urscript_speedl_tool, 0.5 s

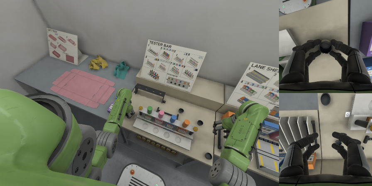R 487 703 239, -1 100 -2, -92 0 40, 36, tips 18 -26 147, 18 26 147, -18 26 147, -18 -26 147. L -93 826 423, 0 100 0, -78 0 62, 23, tips 19 20 146, 18 -19 146, -18 -20 147, -18 20 147. Base. Camera 847, 0 80 60, 100 0 0

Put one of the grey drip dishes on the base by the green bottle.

speedl(in_tool([-0.157, 0.139, 0.139, 0.00, 0.00, 0.00]), a=5) # right
rq_move(182) # right
set_thumb([0.000, 0.000, 0.000]) # right
set_index([0.000, 0.000, 0.000]) # right
set_middle([0.000, 0.000, 0.000]) # right
set_ring([0.000, 0.000, 0.000]) # right
speedl(in_tool([0.000, 0.000, 0.000, 0.00, 0.00, 0.00]), a=5) # left
rq_move(249) # left
set_thumb([-0.001, -0.014, -0.004]) # left
set_index([0.000, 0.017, -0.007]) # left
set_middle([0.000, 0.021, -0.007]) # left
set_ring([0.000, -0.021, -0.008]) # left
set_base([0.000, 0.000, 0.000])
